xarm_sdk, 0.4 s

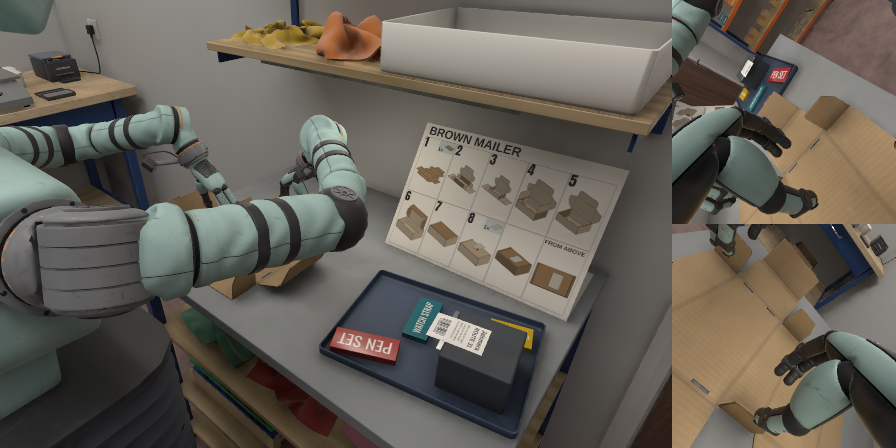R 570 -29 914, 2 -11 -99, 5 99 -11, 37, tips 13 15 104, 18 64 106, 3 64 105. L 435 67 936, 13 -2 -99, -3 100 -2, 48, tips 13 -9 105, 18 -70 105, 3 -70 105. Base. Camera -60 -647 1415, 66 53 -52, 62 -78 -1
right.set_servo_cartesian([570.5, -29.3, 914.1, -173.8, 1.5, 177.3])
right.set_gripper_position(386)
right.move_thumb(13.1, 14.9, 104.4)
right.move_index(18.2, 64.3, 105.7)
right.move_middle(3.5, 64.0, 105.3)
left.set_servo_cartesian([434.5, 66.7, 936.0, -178.6, 7.4, -178.4])
left.set_gripper_position(508)
left.move_thumb(12.9, -9.2, 104.7)
left.move_index(17.9, -69.7, 105.4)
left.move_middle(3.3, -70.1, 105.1)
base.move(0.0, 0.0, 0.0)

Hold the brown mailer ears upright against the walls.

right.set_servo_cartesian([576.2, -39.0, 885.8, -172.1, 0.2, 177.7])
right.set_gripper_position(387)
right.move_thumb(13.0, 14.9, 104.4)
right.move_index(18.3, 64.7, 105.7)
right.move_middle(3.5, 64.2, 105.0)
left.set_servo_cartesian([400.8, -12.9, 929.4, -180.7, 11.2, -178.6])
left.set_gripper_position(391)
left.move_thumb(13.0, -14.8, 104.7)
left.move_index(17.9, -64.7, 105.4)
left.move_middle(3.3, -63.4, 105.1)
base.move(0.0, -0.2, 0.0)
